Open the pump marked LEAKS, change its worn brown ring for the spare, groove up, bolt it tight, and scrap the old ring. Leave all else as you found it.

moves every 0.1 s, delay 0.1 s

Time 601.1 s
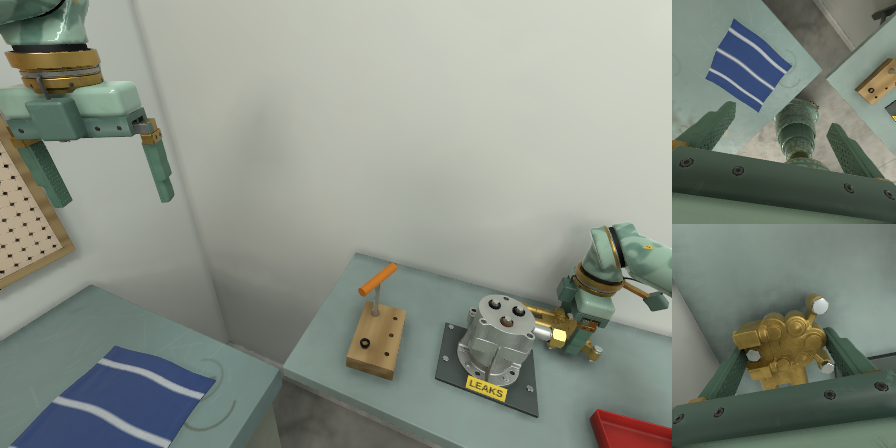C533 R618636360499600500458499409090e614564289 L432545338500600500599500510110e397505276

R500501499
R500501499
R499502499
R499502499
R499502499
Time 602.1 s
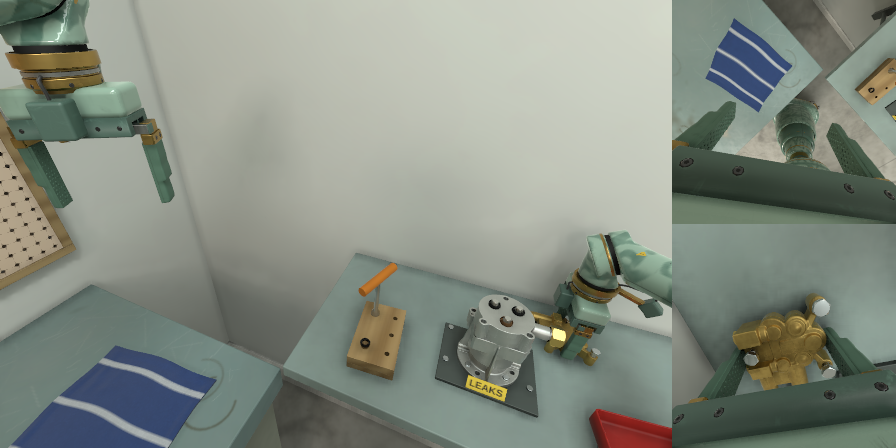C533 R618639360499600500458499409090e613565290 L432546338500600500599500510110e397505276

R499497499
hold
hold
R499497500500500500521
R499500500
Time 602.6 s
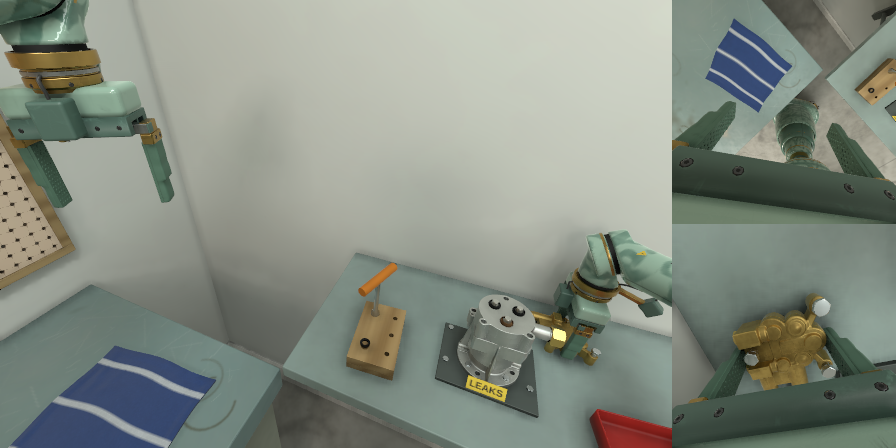C533 R618639360499600500458499409090e613565290 L432545338500600500599500510110e397505276

hold
hold
hold
hold
hold
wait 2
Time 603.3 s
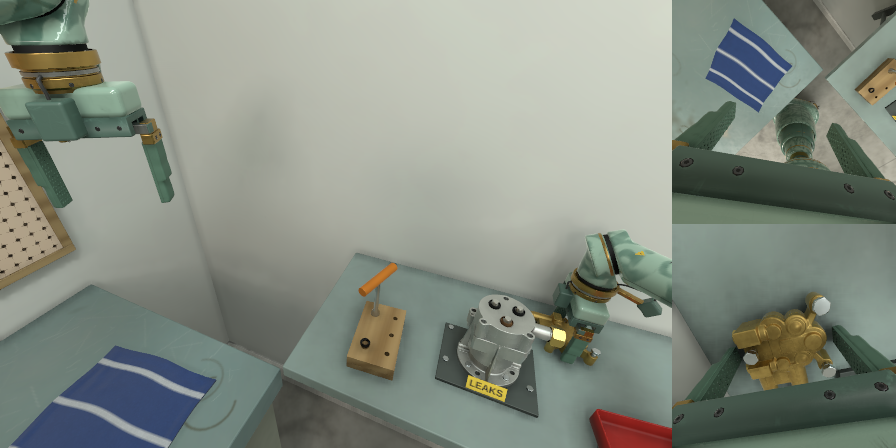C533 R618639360499600500458499409110e612565291 L432545338500600500599500510110e397505276

R501500498
hold
R501500499
hold
hold
R500493499
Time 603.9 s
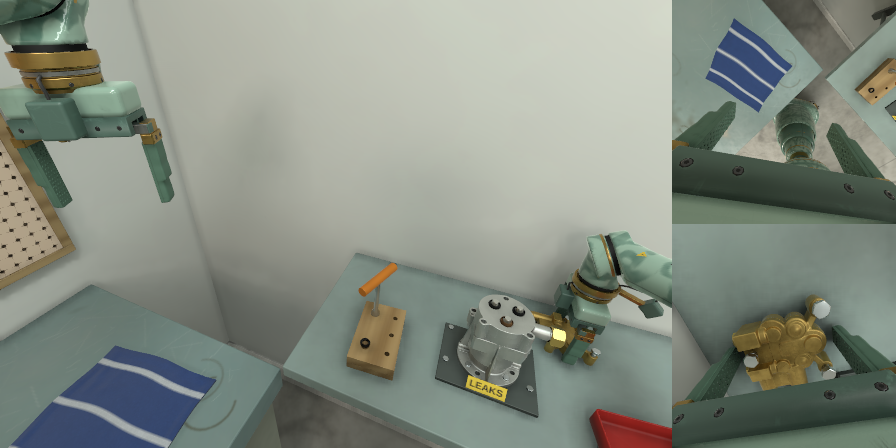C533 R618640360499600500458499409110e613565290 L432545338500600500599500510110e397505276

R500486499
R500478500
R499473499500499500500
R493471496500494500500
R485471493500488500500
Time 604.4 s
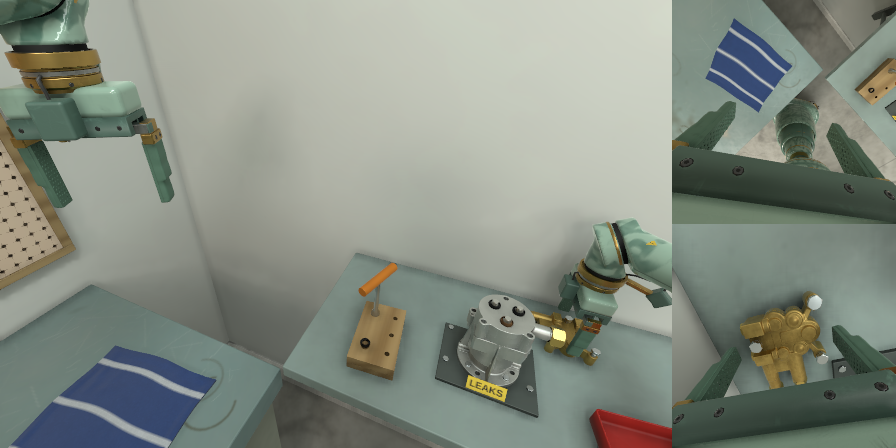C533 R618630360499600500459500409110e617560288 L432545338500600500599500510110e397505276

R475464490500479500500
R468456487500473500460
R464450485499470500460
R462450485499468501460
R457458483499464501460
